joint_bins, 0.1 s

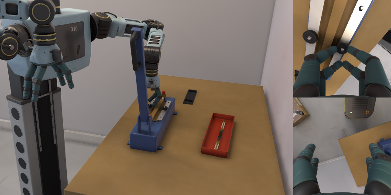R joints -3 120 24 132 -55 85 137, 329 -261 305, 0 0 -100, 0 100 0, 112, tips 19 -66 131, 19 66 131, -19 66 131, -19 -66 131. L joints 70 68 -85 130 -103 91 -76, 341 245 97, -8 9 -99, -74 -67 0, 19, tips 19 18 131, 19 -17 131, -19 -7 128, -19 7 128. Torso joints 705. Base. Camera 1034 -813 640, -51 77 -38, 82 57 3

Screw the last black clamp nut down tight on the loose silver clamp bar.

128 128 128 128 128 128 128 255 128 128 128 128 128 128 128 128 128 128 128 128 129 128 127 130 123 127 88 9 128 128 128 128 128 128 128 128 128 128 128 128 128 128 128 128
